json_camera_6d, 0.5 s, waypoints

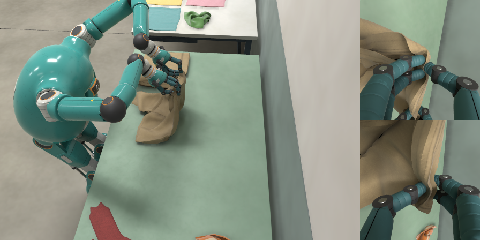R -21 -123 1521, 69 51 50, 71 -41 -57, 0, tips 0 2 140, 12 16 145, -12 15 146. L -7 -225 1584, 69 50 52, 72 -42 -56, 0, tips 0 13 143, 12 -1 144, -12 0 142. Base. Camera 2099, -3 -66 -75
{"right": {"position": [-0.021, -0.123, 1.521], "rotation": [0.088, -0.755, 0.650, 0.715, -0.407, -0.569], "gripper": 0.000, "thumb": [0.000, 0.002, 0.140], "index": [0.012, 0.016, 0.145], "middle": [-0.012, 0.015, 0.146]}, "left": {"position": [-0.007, -0.225, 1.584], "rotation": [0.066, -0.758, 0.649, 0.716, -0.417, -0.560], "gripper": 0.000, "thumb": [0.000, 0.013, 0.143], "index": [0.012, -0.001, 0.144], "middle": [-0.012, 0.000, 0.142]}, "base": [0.000, 0.000, 0.000]}

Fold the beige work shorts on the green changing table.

{"right": {"position": [0.001, -0.115, 1.526], "rotation": [0.087, -0.756, 0.649, 0.719, -0.403, -0.566], "gripper": 0.000, "thumb": [0.000, 0.018, 0.128], "index": [0.012, -0.004, 0.136], "middle": [-0.012, -0.005, 0.136]}, "left": {"position": [0.016, -0.218, 1.591], "rotation": [0.066, -0.758, 0.649, 0.725, -0.411, -0.554], "gripper": 0.000, "thumb": [0.000, -0.010, 0.130], "index": [0.012, 0.016, 0.135], "middle": [-0.012, 0.013, 0.135]}, "base": [0.000, 0.000, 0.000]}
